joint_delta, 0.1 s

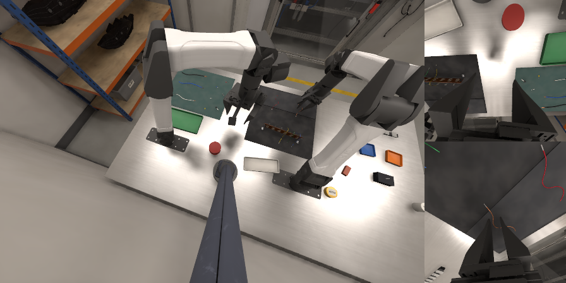R joints 3 29 89 61 90 37, 418 -258 28, 1 0 -100, 57 82 0, 20. L joints 58 14 85 80 90 43, 196 25 136, 1 -1 -100, 25 97 -1, 75. Camera -107 18 617, 34 12 -93, 33 -94 0

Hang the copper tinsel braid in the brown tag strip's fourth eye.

R500500501499500496496
